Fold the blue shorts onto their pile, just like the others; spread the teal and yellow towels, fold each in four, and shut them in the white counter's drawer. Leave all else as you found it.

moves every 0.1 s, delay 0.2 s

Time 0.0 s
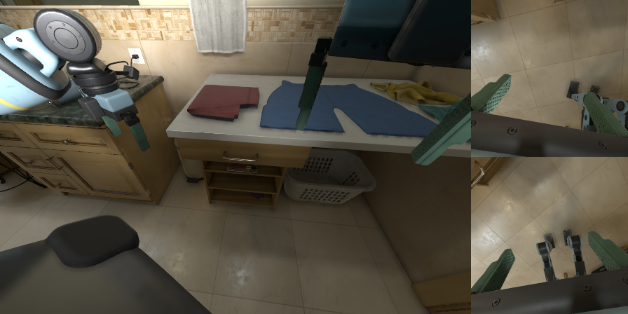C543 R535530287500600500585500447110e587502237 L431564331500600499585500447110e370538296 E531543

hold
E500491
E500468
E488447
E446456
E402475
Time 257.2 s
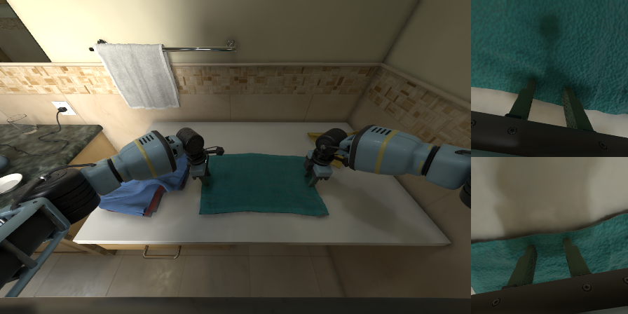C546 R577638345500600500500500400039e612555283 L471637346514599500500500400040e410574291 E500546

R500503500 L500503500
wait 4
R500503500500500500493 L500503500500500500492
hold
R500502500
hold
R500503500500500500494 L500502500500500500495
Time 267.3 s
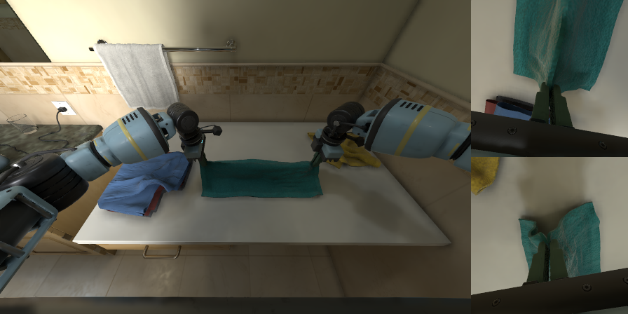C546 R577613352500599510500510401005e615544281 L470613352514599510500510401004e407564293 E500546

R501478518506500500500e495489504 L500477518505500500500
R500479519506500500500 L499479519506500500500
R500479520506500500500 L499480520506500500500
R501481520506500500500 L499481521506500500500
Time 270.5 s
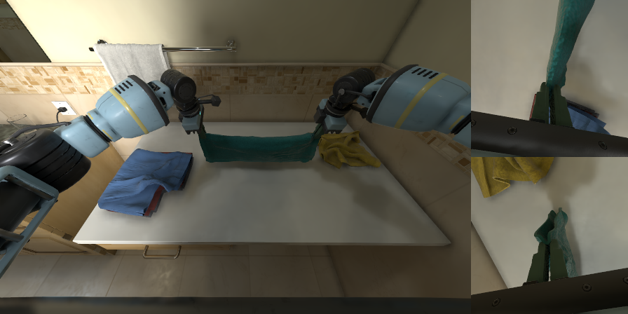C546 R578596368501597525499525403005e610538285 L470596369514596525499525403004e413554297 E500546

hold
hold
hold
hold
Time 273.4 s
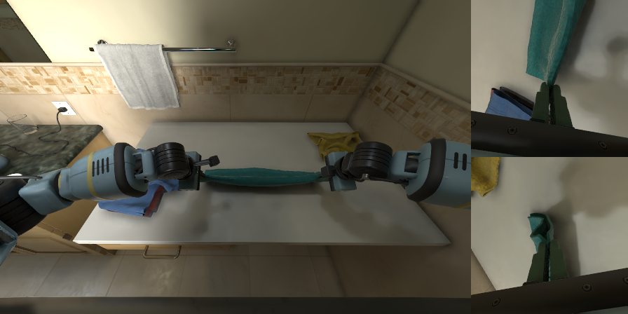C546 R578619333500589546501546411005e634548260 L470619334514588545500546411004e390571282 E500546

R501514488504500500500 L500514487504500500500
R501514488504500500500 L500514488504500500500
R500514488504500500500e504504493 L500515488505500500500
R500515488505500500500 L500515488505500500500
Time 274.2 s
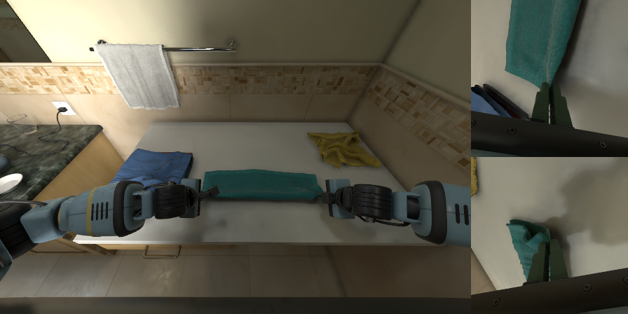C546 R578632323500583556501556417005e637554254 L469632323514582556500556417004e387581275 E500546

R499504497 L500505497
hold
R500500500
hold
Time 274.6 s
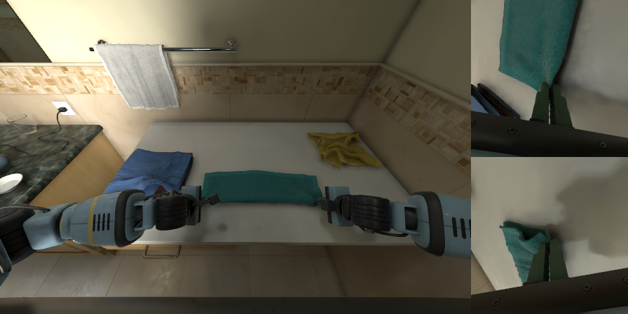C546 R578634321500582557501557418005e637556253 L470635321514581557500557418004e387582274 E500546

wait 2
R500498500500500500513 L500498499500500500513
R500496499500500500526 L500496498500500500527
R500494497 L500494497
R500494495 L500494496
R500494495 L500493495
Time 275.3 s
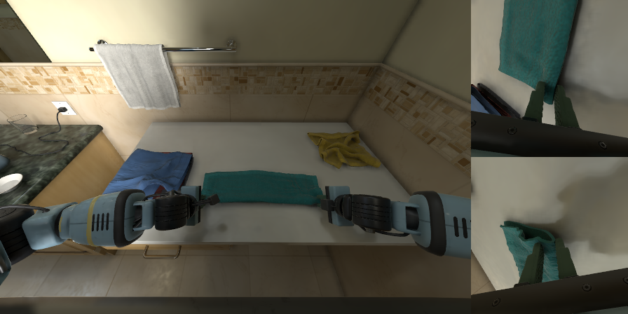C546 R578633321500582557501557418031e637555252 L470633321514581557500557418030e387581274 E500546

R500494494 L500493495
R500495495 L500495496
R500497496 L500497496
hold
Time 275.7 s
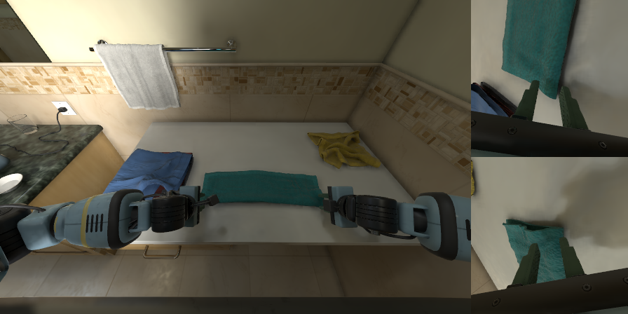C546 R578631318500582557501557418031e638554250 L470631319514581557500557418031e386581274 E500546

hold
hold
R499490499500500500503 L499491498
R497479497500500500522 L497481495500500500508
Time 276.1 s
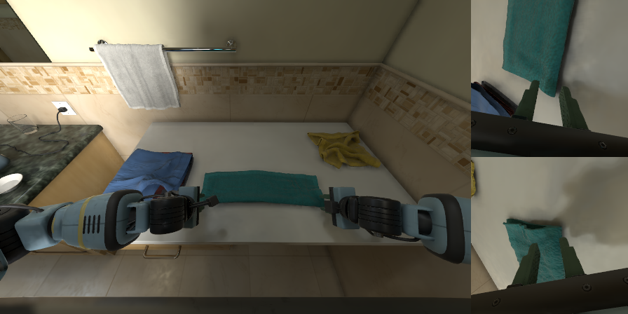C546 R578630318500582557501557418031e639554250 L470630318514581557500557418031e386581274 E500546

R495472496 L494473493
R492472496500498499500 L493470494
R490481498498492497500e499489504 L493474497498499499500
R489492500496487496500 L492480499496498498500e492484500
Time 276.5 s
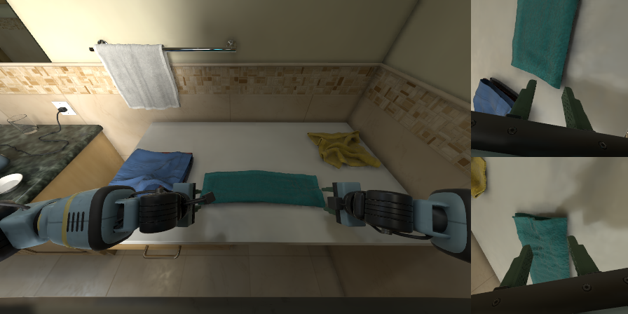C546 R576619316500582557502557418053e640551248 L467619315514581557500557418039e383576274 E500546

R488496501496485495500 L492483499495497497500
R488497500496485494500 L492483500496497497500
R487497500496485494500 L493484500496497497500
R486497501496485495500 L492484500496497497500
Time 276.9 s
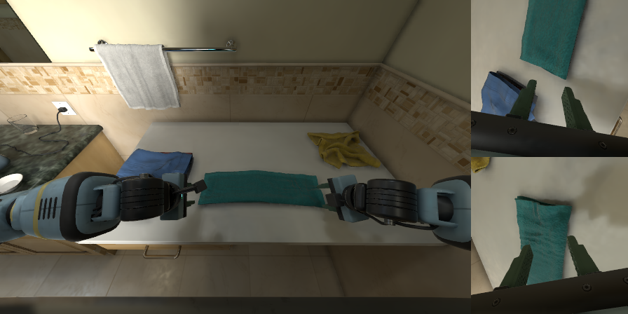C546 R571617316495586551524551417053e638548252 L464611315515584552505552415039e380570274 E500546

R486497503496485495500 L492485500496497497500
R485497503496485494500 L492486500496498497500
R485498503496484494500 L492487501496498497500
R485498504496485495500 L492487501496497497500
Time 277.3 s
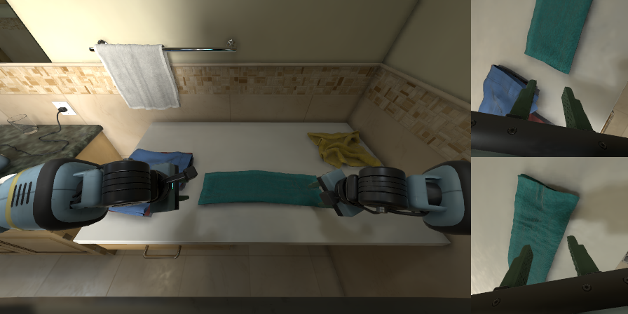C546 R564615317491589544546543423053e635546258 L460605315517586548511546412039e376566272 E500546

R484498504495485495500 L493487502496497498500
R483498505495485494500 L493489502496497498500
R482499507496485494500 L492490503496497497500
R482499507496485495500e484491520 L491490503496497497500
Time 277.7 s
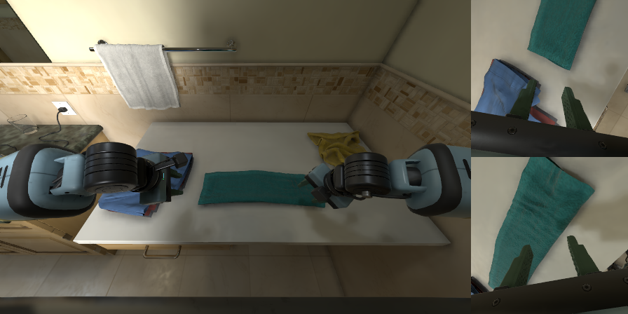C546 R557614319489593535567533433053e630543266 L457599315518588543516541410039e374563270 E500546

R482499507496485495500e481490521 L492491504496498497500
R481499508496484494500 L493492504496498497500
R481500509496485494500 L492492505496497497500
R480499511496485495500 L492492506496497497500e497491497
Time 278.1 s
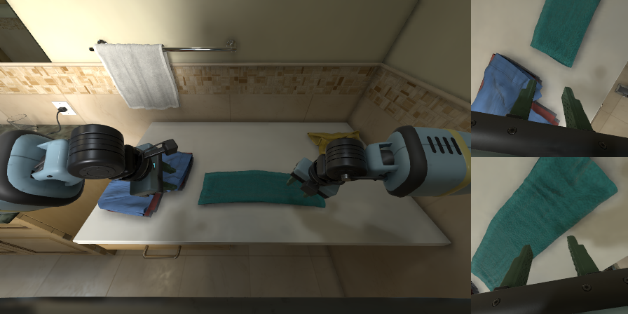C546 R549614322490596527583523450053e621539276 L454595317521590538522534408039e372560268 E500546

R479500512496485495500 L493494506496498497500
R479500513496485494500 L493495507496498497500
R478500514496485494500 L492496508495497498500
R476499515496485495500 L492496509496497498500
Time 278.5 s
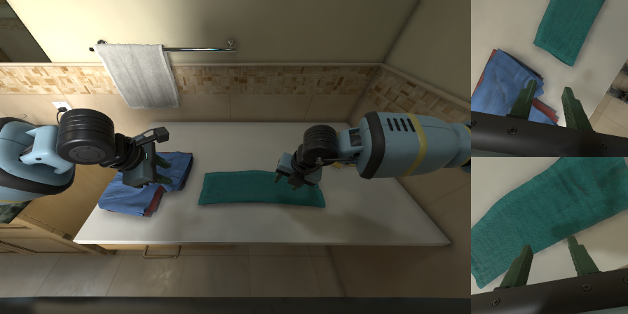C546 R540614327493598518594512469053e610538285 L450592320524591533527527407039e370558267 E500546

R476500516496484495500 L492498509496497497500
R477500516496485495500 L492499510496497497500
R481499514497488496500 L494499509497498498500
R486500511498492497500 L496499506498499499500
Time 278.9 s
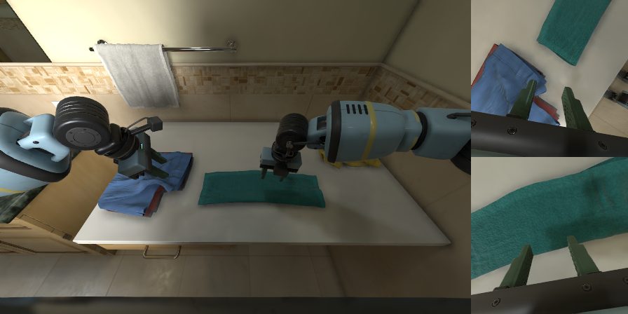C546 R530614334497599511600503491053e596538293 L447591324526592528532520407039e370557267 E500546

R493500506499496498500 L498499503
hold
L500500500
hold
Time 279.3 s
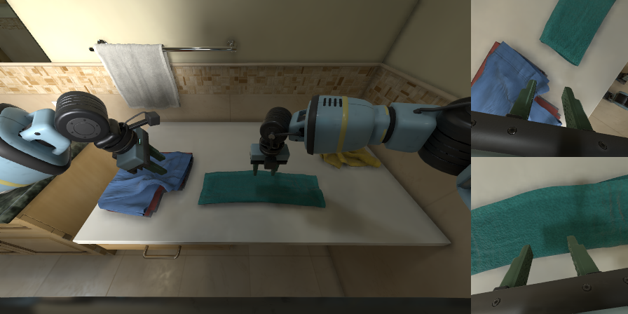C546 R526614337500600508600500499053e590539295 L446591326526593527533518407039e371557267 E500546

hold
hold
R499506502499500500503
R498512504498501500500
R497518505497502500500
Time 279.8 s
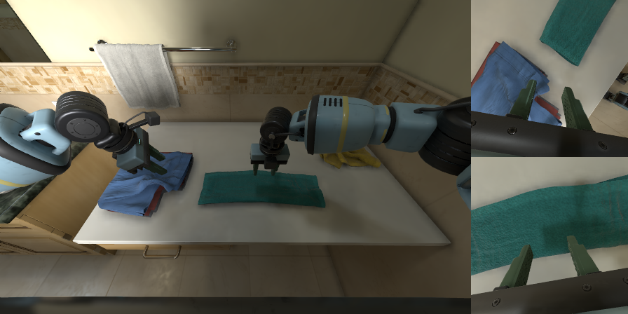C546 R526614338500600508600500499056e590539296 L446591326526593527533518407039e371557267 E500546

R496522505496502500500
R497524504496502500500
R498525503496502500500
R500525502
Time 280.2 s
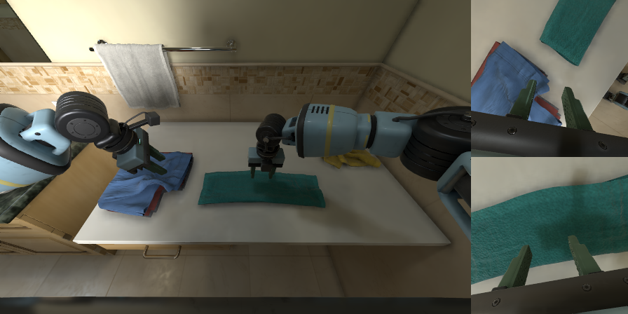C546 R524624340500600502600500496056e585545297 L446591326526593527533518407039e371557267 E500546

R500524501e494511501
R500520500e495508501
R500514500
R500508500
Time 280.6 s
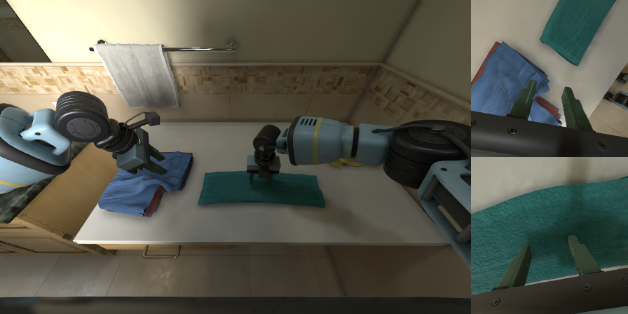C546 R524634340500600500600500495056e582551298 L446591326526593527533518407039e370557267 E500546

R500502500
hold
hold
hold
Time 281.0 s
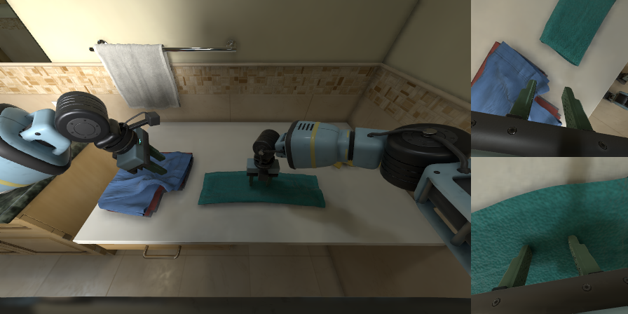C546 R524636340500600501600500495056e582552298 L446591326526593527533518407039e371557267 E500546

R500501500
R500503500
R500505500
R500505500
R500505500
R500506500
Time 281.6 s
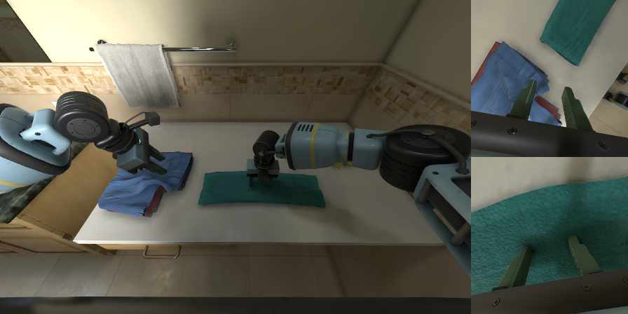C546 R524637340500600501600500495056e582553298 L446591326526593527533518407039e370557267 E500546

hold
hold
hold
hold
hold
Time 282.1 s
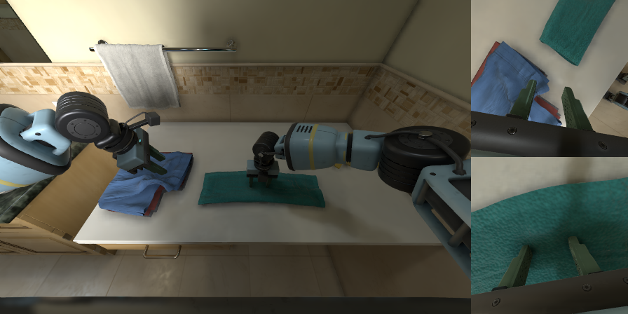C546 R524638340500600501600500495055e582553298 L446591326526593527533518407039e371557267 E500546

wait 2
R500505500499500501490
R500505500499500501490
R500504500500501500500
hold
R500505499500500500490
R500505499500500500490
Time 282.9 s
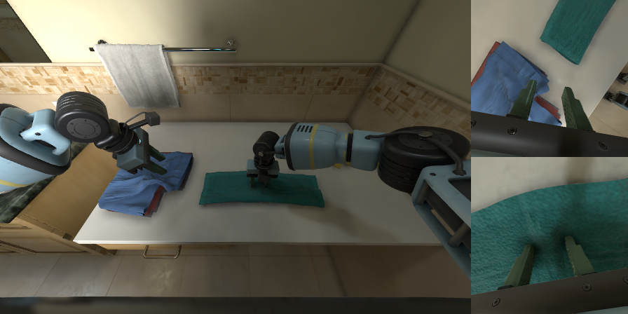C546 R524638341500600500600500494046e581553298 L446591326526593527533518407039e370557267 E500546

R500505499500500500490
R500504499499500500503
hold
R500505499
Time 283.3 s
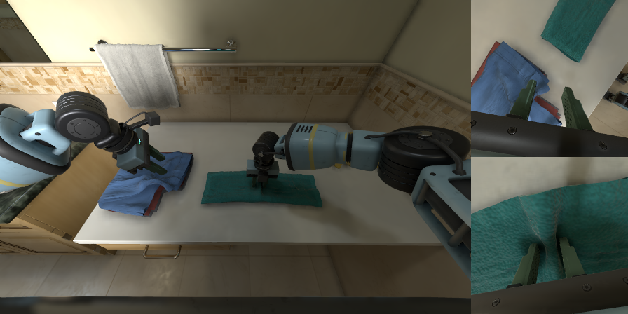C546 R524638341500600501600500494030e581553298 L446591326526593527533518407039e371557267 E500546

R501505499500500500490
R501505499500500500490
R501505499500500500490
R500505500500500500491
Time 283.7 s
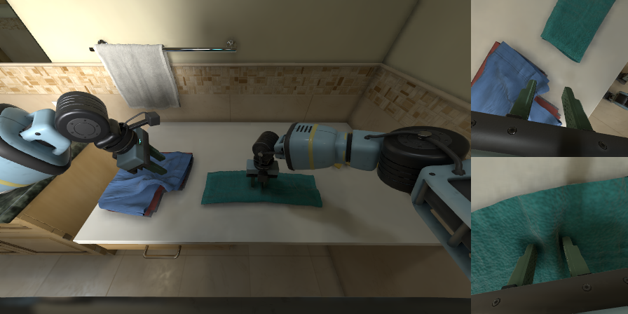C546 R524638340500600500600500494030e582553298 L446591326526593527533518407039e371557267 E500546

hold
hold
R500505499499499500490
R500504499499499500490
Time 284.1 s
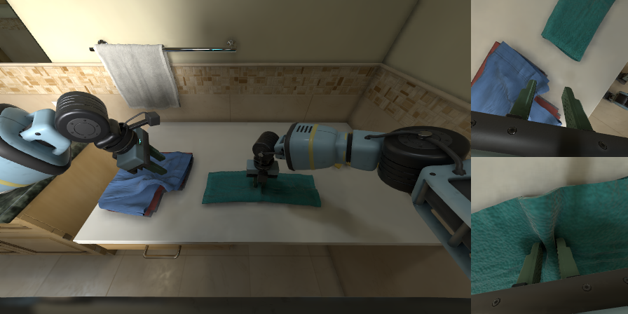C546 R524638341500600501600500494023e581553298 L446591326526593527533518407039e371557267 E500546

R500505499
hold
R500505499500500500492
R500505499500500500492
hold
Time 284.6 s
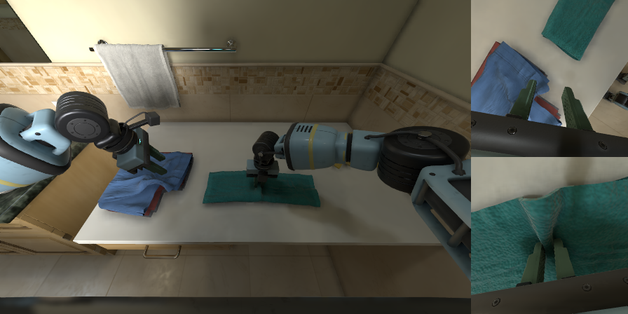C546 R524638341500600500600500495015e581553298 L446591326526593527533518407039e371557267 E500546

R500505499499500500497
R500504499499500500494
R500505499500500500494
hold
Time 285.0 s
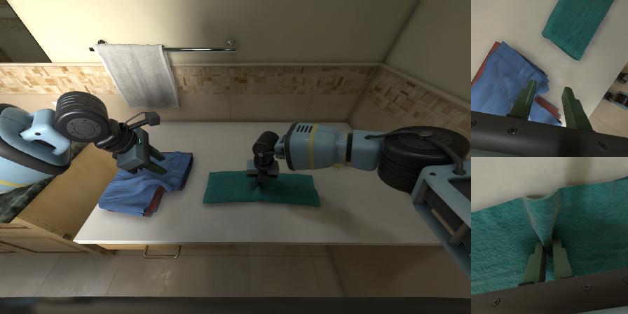C546 R524638341500600500600500495012e581553298 L446591326526593527533518407039e370557267 E500546

hold
hold
R500504499
hold
R500505499
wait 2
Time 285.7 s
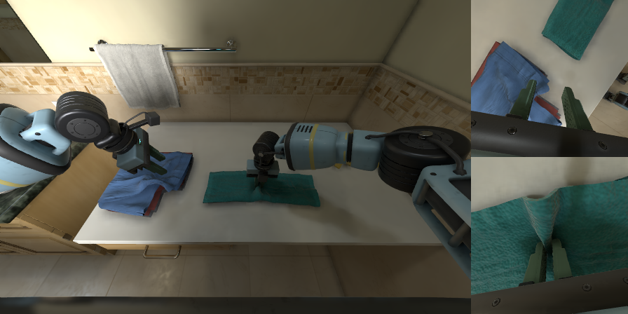C546 R524638341500600501600500495011e582553298 L446591326526593527533518407039e370557267 E500546

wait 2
R500497500
R500491499
R500484499
R500476500499501500500
R500472500
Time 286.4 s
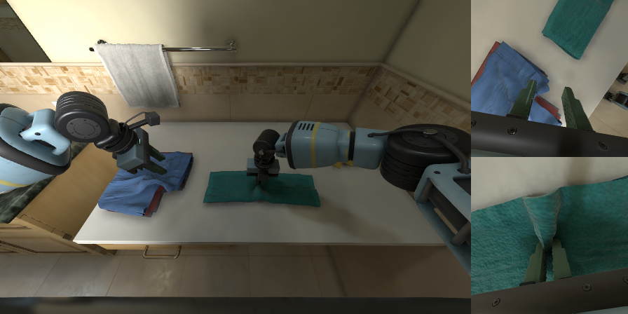C546 R524634340500600500600500495010e583551298 L446591325526593527533518407039e371557267 E500546

R500472499
R500472500
R500472500
R501472500
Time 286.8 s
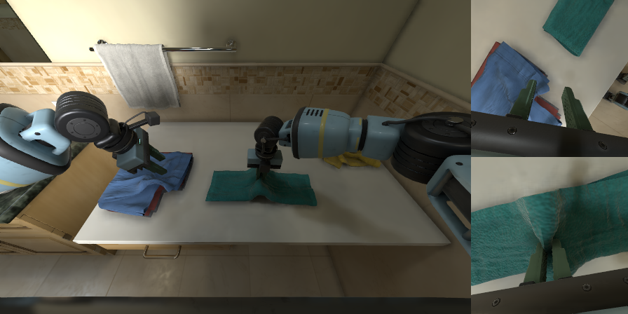C546 R524621340500600500600500494010e585545297 L446591326526593527533518407039e370557267 E500546

R501472499500499500500
R501472499
R501472500
R502473499e503483497
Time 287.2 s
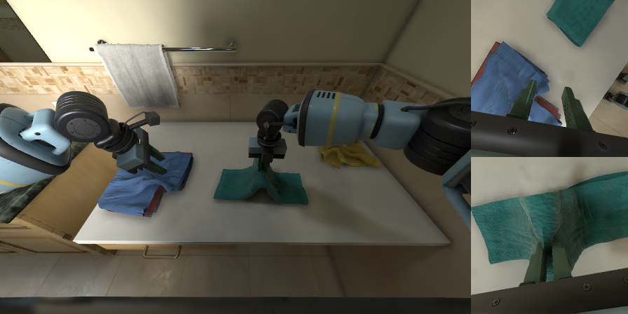C546 R525609340500600500600500495010e586538297 L446591326526593527533518407039e370557267 E500546

R502473499499499500500
R502473499
R504474499500499499500
R507475499500499498500
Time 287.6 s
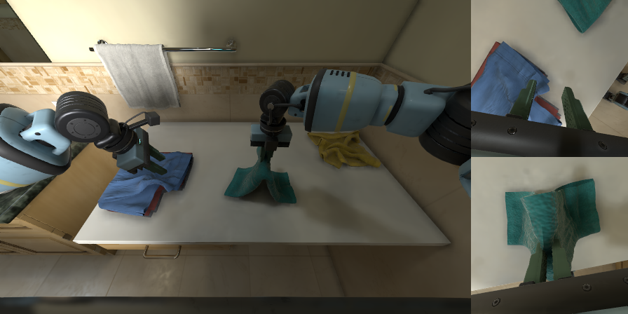C546 R525597340500600499600500496010e587532295 L446591326526593527533518407039e371557267 E500546

R509476498500499498500
R512476498500499498500
R515476498500499497500
R518477497500499497500
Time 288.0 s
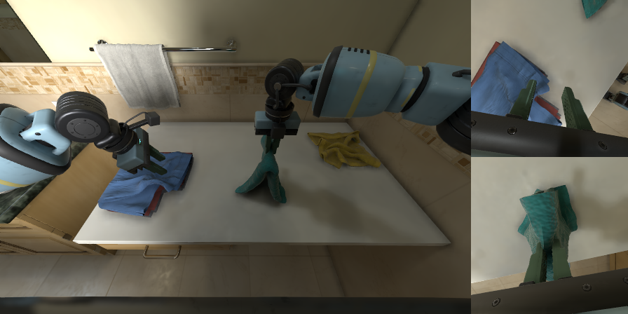C546 R529586339503600500600497498010e590526293 L446591326526593527533518407039e371557267 E500546

R519479497500499498500
R516483497499499498500
R512488498e505491495
R506494499500499499500
